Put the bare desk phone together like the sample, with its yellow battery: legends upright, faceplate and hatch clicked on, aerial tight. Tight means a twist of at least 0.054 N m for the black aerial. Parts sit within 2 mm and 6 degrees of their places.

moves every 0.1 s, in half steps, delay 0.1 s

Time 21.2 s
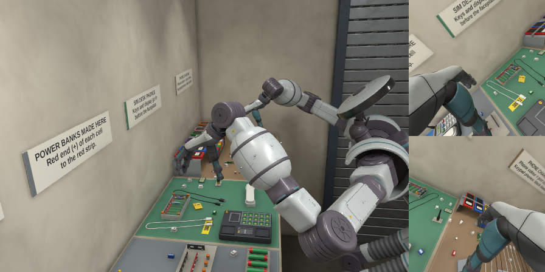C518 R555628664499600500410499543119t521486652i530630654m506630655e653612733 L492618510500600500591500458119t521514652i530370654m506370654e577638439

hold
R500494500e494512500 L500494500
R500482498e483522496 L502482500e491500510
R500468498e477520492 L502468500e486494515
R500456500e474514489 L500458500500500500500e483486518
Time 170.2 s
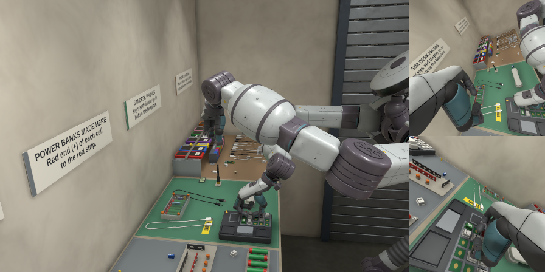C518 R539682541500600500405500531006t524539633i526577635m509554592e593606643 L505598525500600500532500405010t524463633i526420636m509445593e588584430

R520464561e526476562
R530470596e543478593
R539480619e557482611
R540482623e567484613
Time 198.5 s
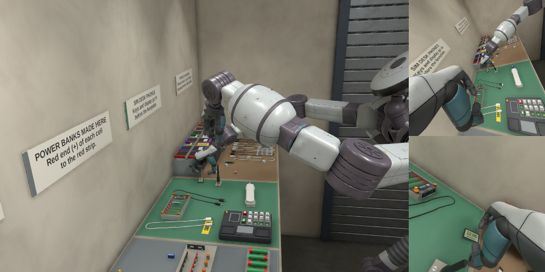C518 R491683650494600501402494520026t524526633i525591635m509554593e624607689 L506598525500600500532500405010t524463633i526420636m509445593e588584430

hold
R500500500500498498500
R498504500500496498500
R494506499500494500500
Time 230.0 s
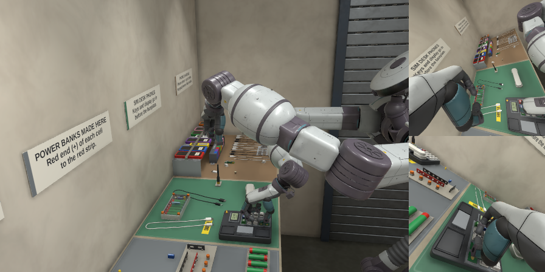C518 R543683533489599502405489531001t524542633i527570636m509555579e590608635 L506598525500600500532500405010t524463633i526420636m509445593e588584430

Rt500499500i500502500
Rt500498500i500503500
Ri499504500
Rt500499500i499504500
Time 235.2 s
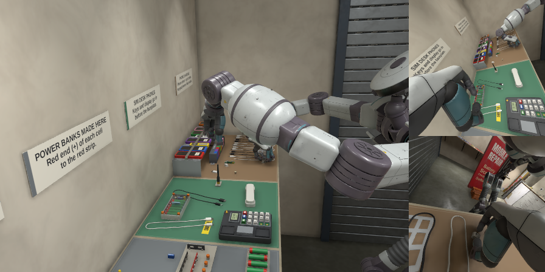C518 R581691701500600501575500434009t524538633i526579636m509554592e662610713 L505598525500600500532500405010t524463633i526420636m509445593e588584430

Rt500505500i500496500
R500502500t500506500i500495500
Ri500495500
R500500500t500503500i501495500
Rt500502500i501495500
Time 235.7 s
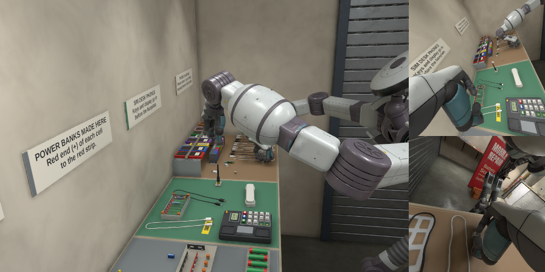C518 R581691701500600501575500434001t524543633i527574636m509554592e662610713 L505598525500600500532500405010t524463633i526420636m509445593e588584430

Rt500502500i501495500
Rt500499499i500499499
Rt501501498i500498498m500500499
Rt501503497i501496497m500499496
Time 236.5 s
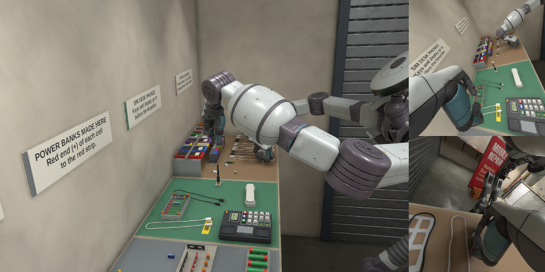C518 R581691701500600501575500434000t524543633i528571635m509554588e662610713 L505598525500600500532500405010t524463633i526420636m509445593e588584430

Rm500500496
hold
R500494500m500500496e500490500
R500482500
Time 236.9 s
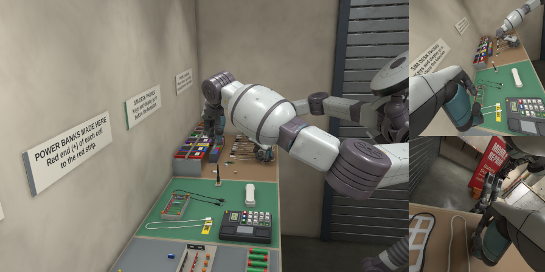C518 R581691701500600501575500434000t524543633i528571635m509554583e662609713 L505598525500600500532500405010t524463633i526420636m509445593e588584430

R499468489500504500500
R497460470500512500500m500501498
R492456440500526500500
R486456408500542500500e515486506
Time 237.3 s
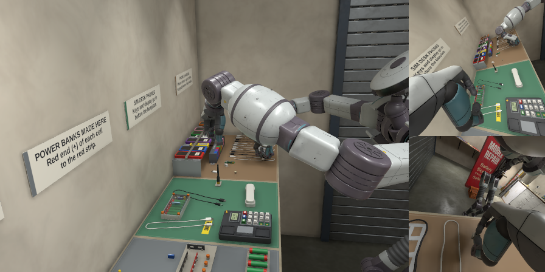C518 R580683694500600501568501427000t524543633i528571635m509555580e664607714 L505598525500600500532500405010t524463633i526420636m509445593e588584430

R483462387498552500500m500501499e515486506
R481468376498556501500e519490507
R482478374498558501500e519496507
R484484374498558501500e517498506
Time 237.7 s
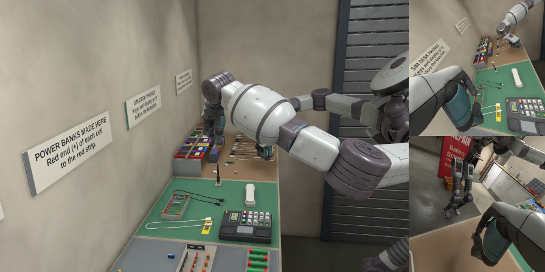C518 R576676669501600502534502406001t524543633i528571635m509556579e667604715 L505598525500600500532500405010t524463633i526420636m509445593e588584430

R484490374498558501500e510496502
R482494374498558501500e504492501
R480496371497558503500e498492500
R484502372497558503500e494494499
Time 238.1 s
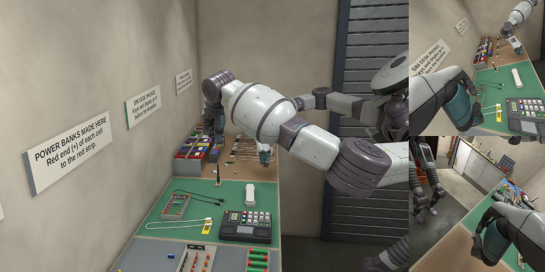C518 R572675641502600502491502400001t524543633i528571635m509556579e667603715 L506598525500600500532500405010t524463633i526420636m509445593e588584430

R483496378497556503500e485484494
R485498385497552503500e472480489
R486500391497548503500e463478485
R488500400497544503500e456474479
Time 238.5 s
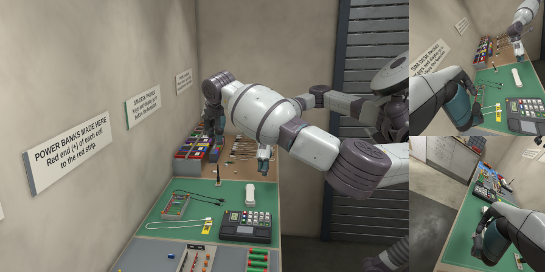C518 R568674619502600502457502410001t524543633i528571635m509556579e662599713 L506598525500600500532500405010t524463633i526420636m509445593e588584430

R486498408499542504500e450468475
R487500410499540504500e444484470 Le500502500
R490504409500540502500e438522468 Le500500500
R486500406500542502500e433554465
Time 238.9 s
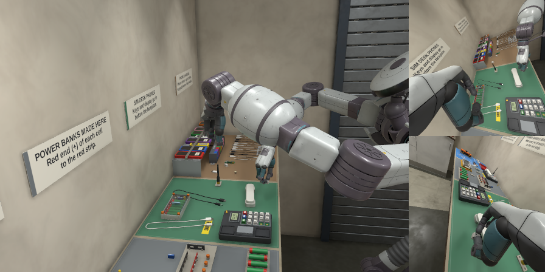C518 R565674596501600501428501430001t524543633i528571635m509556579e647596705 L506597525500600500532500405010t524463633i526420636m509445593e588584430

R486502400500544502500e419564451
R484502391500548502500e402542430
R484502383501552502500e385524406
R483500378501554504500e380518386
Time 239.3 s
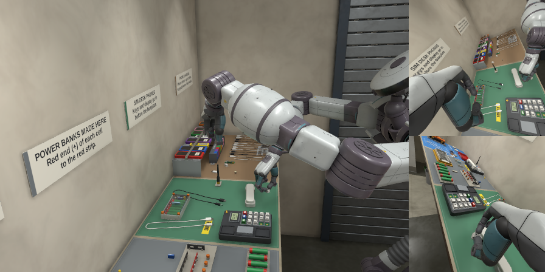C518 R561674574502600500408502460001t524543633i528571635m509556579e626605691 L506598525500600500532500405010t524463633i526420636m509445593e588584430

R481500376501556504500e380516369
R481502376501556502500e384516352
R483508378503554503500e396518345
R486518389503548503500e416522347
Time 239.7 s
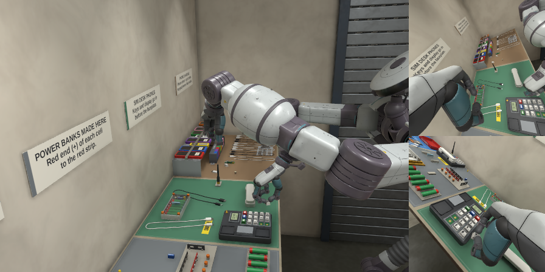C518 R557675551501600499400501496001t524543633i528571635m509556579e607607670 L505598525500600500532500405010t524463633i526420636m509445593e588584430

R489522404501542502500e439524365
R491520430501532502500e460520397
R493514453501522502500
R498506477
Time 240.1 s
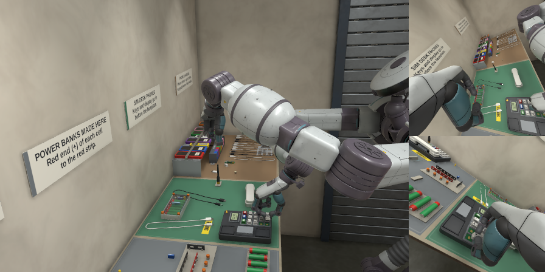C518 R555679532500600500403500524001t524543633i528571635m509556579e593612642 L505598525500600500532500405010t524463633i526420636m509445593e588584430

hold
R500500502500500500500
hold
R500502500
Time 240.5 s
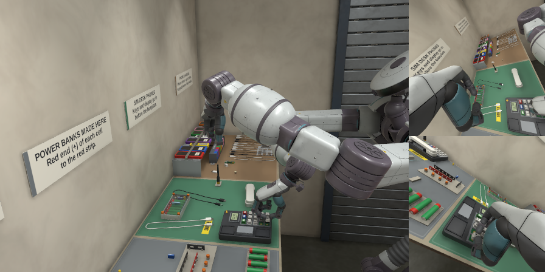C518 R554679531500600500404500527001t524543633i528571635m509556579e592613638 L506598525500600500532500405010t524463633i526420636m509445593e588584430

R498510501
R497516503
R497518503500502500500
R500516502
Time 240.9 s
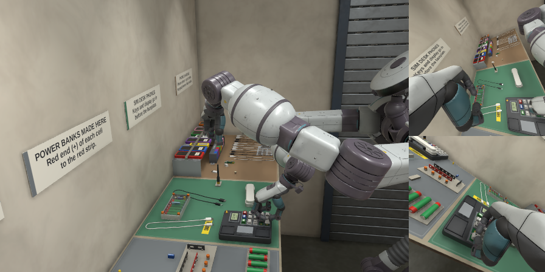C518 R554682531500600500404500527001t524543633i528571635m509556579e592615638 L505598525500600500532500405010t524463633i526420636m509445593e588584430

R500514500
R500508500
R500504500
hold
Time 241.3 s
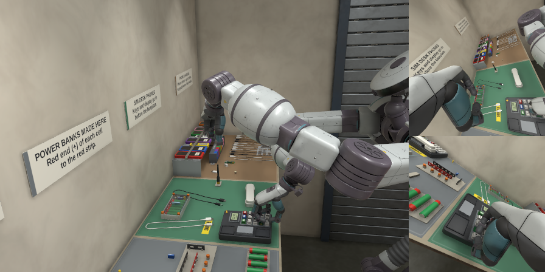C518 R554684531500600500404500527001t524543633i528571635m509556579e592617638 L505598525500600500532500405010t524463633i526420636m509445593e588584430

hold
Rt501504499
Rt500502499i500498499
Rt500499500i500501500
hold
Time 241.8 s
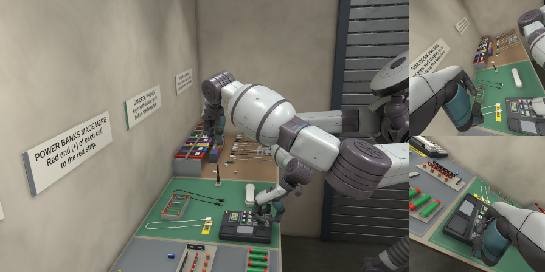C518 R554684531500600500404500527001t524542633i527571635m509556579e592617638 L505598525500600500532500405010t524463633i526420636m509445593e588584430

hold
Rt500497500i499504500m500499504
Ri499505500m500499508
Rm500499508
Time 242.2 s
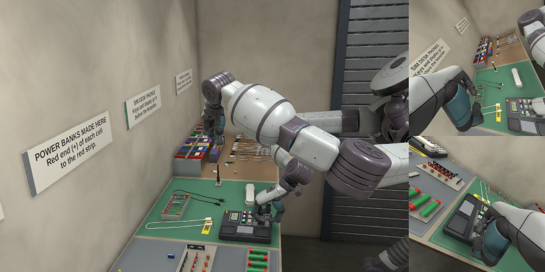C518 R554684531500600500404500527002t524541633i527573635m509555579e592617638 L505598525500600500532500405010t524463633i526420636m509445593e588584430

Ri499504500m500500506
hold
hold
R500494500i500502501
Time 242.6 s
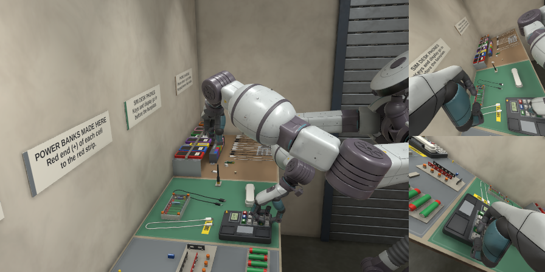C518 R554684531500600500404500527006t524539633i526577635m509554588e592617638 L506598525500600500532500405010t524463633i526420636m509445593e588584430

R500482500i500501501
R497470514m500500501e502476515
R493464535i500499500m500500503e510470535
R487466571m500500504e522474567
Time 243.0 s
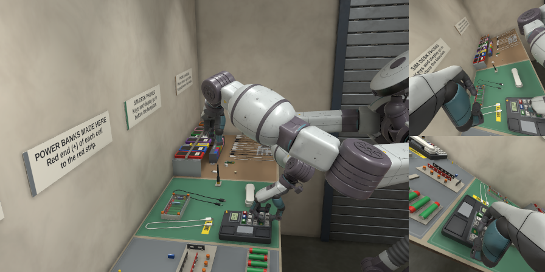C518 R553679533500600500404500527007t524539633i526579636m509554589e593613641 L505598525500600500532500405010t524463633i526420636m509445593e588584430

R479476608e539480600
R478482629i500499500e552484614
R477484634e562484616
R476486632e568486609
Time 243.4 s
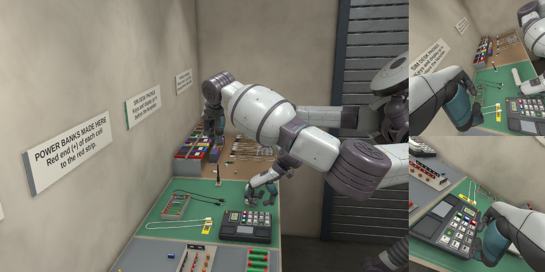C518 R550675553500600500404500527007t524539633i526578635m509554592e600609658 L505598525500600500532500405010t524463633i526420636m509445593e588584430

R476488630e572488602
R476492630500502500500e574492592
R478498631500508500500e574494584
R476498632500516500500e567494570
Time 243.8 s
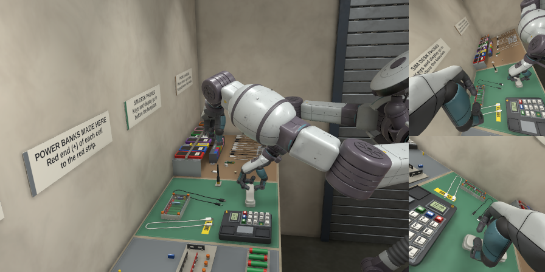C518 R545672586500600500404500528007t524539633i526577636m509554592e620606685 L506598525500600500532500405010t524463633i526420636m509445593e588583430

R477500632500524500500e562498559
R476500632500528500500e559500552
R476498630502530500500e552498542
R478502631502530499500e550500539
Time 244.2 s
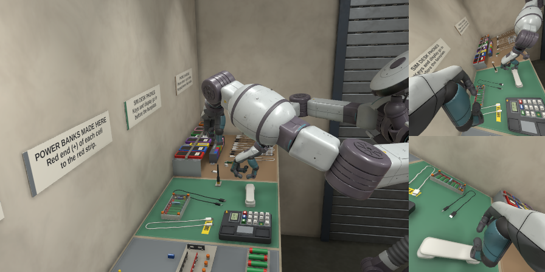C518 R540672615500600499411500545007t524539633i526577636m509554592e633606697 L505597525500600500532500405010t524463633i526420636m509445593e588584430

R476500630502528500500e547498534
R476500632502528500500e542498529
R476504632502530500500e535502523
R476506630502530500500e532502520
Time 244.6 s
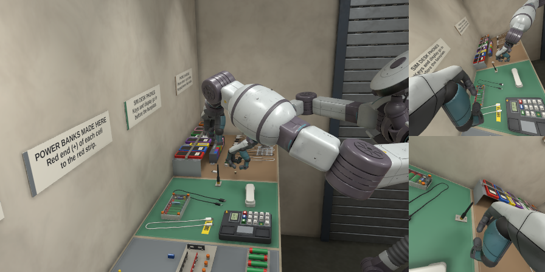C518 R535672644501600500423501564007t524539633i526577636m509554592e643606704 L506598525500600500532500405010t524463633i526420636m509445593e588584430

R476510630502528500500e529504517
R476518630502528500500e525506515
R476524628501530502500e515510508
R479530616501528502500e507512504
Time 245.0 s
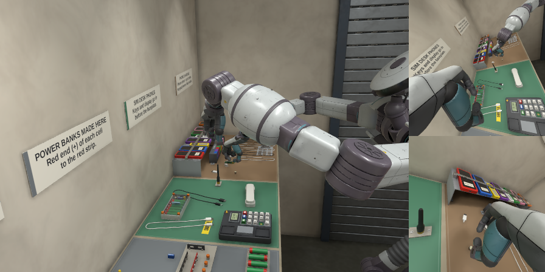C518 R531674669501600500436501577007t524539633i526577636m509554592e647607706 L506598525500600500532500405010t524463633i526420636m509445593e588584430

R483534603502522500500e500514500
R485530579502518500500e500512500
R488524555501512502500e495510497
R495518530502508500500
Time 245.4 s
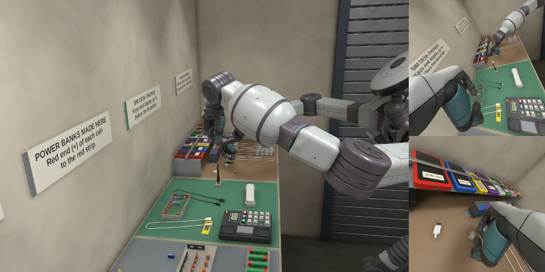C518 R528681692501600499451501587007t524539633i526577636m509554592e649609707 L505598525500600500532500405010t524463633i526420636m509445593e588584430

R497506512
hold
hold
hold
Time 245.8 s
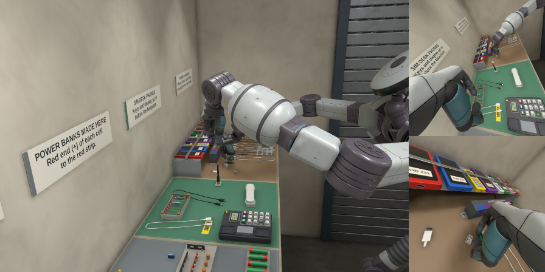C518 R527683696500600500455500589007t524539633i526577636m509554592e648610706 L505598525500600500532500405010t524463633i526420636m509445593e588583430

hold
Rt500498501i500502500
R497502497
R493504494
R491506494
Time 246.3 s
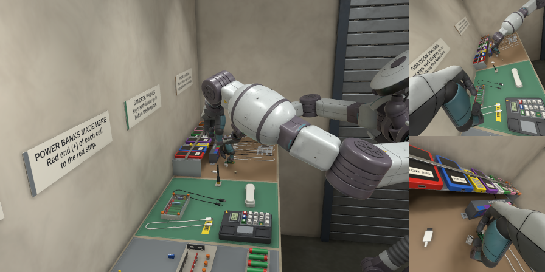C518 R526683696500600500454500589009t524538633i526579636m509554592e648611706 L506598525500600500532500405010t524463633i526420636m509445593e588583430

R491508496
R494510499
R498510500
R500510500500498502500
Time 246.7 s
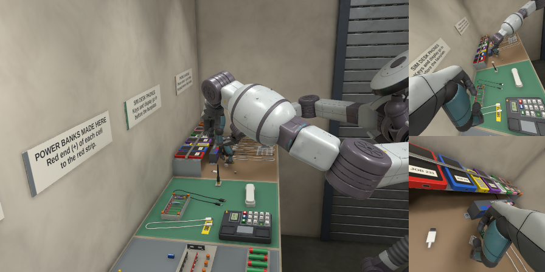C518 R525685695500600500455500589009t524537634i526579636m509554592e646612705 L505598525500600500532500405010t524463633i526420636m509445593e588583430

R500510500
R502512500
R500512500
R500510500
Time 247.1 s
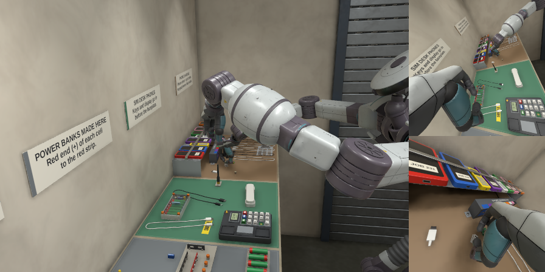C518 R525688695500600500454500589009t524537634i526579636m509554592e646613705 L506598525500600500532500405010t524463633i526420636m509445593e588583430

R500508500
R500508500
R500508500
R500508500
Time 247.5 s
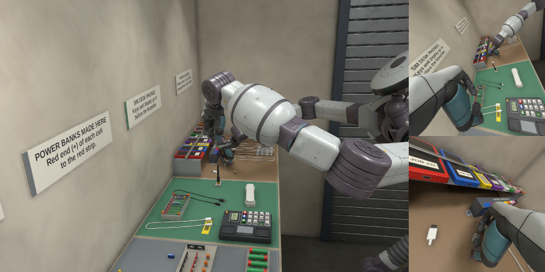C518 R525689695500600500454500589009t524537634i526579636m509554592e646614705 L505598525500600500532500405010t524463633i526420636m509445593e588583430

R500508500
hold
hold
Rt500501500i500499500
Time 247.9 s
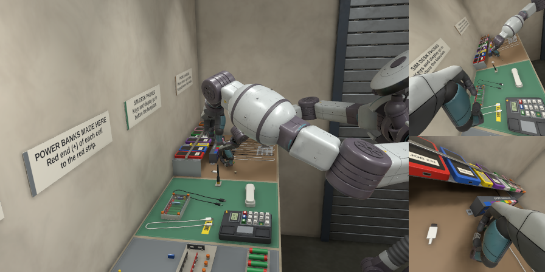C518 R525691695500600500454500589009t524537634i526579636m509554592e646614705 L505598525500600500532500405010t524463633i526420636m509445593e588583430

Rt500505500i500496500
Rt500506500i500495500
Ri501495500
Rt500499500i500498500
Rt500500498i500498498
